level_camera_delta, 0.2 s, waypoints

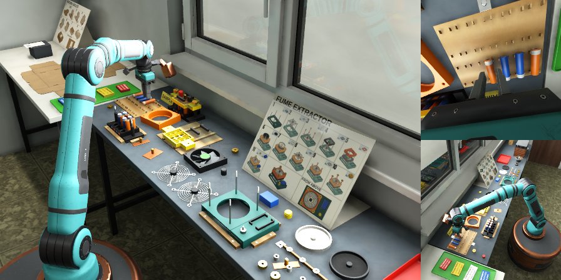R -318 841 1921, 0 100 0, -57 0 82, 23. Base. Camera 894, -1 49 87, 100 2 0

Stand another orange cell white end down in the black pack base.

R500520498501500500500 B500500500
